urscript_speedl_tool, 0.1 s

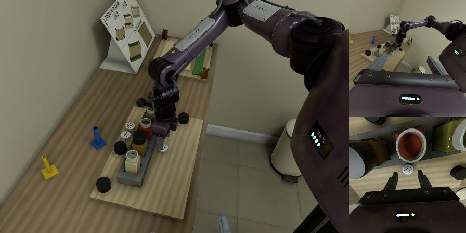R 9 741 637, 0 100 0, 31 0 95, 53. L 49 435 180, 2 16 99, 90 -44 6, 110. Camera 805, 5 70 71, 100 -7 0

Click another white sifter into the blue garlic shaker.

speedl(in_tool([-0.001, 0.001, 0.090, 0.08, -0.01, -0.11]), a=5) # right
rq_move(131) # right
speedl(in_tool([0.000, 0.000, 0.000, 0.00, 0.00, 0.00]), a=5) # left
rq_move(0) # left
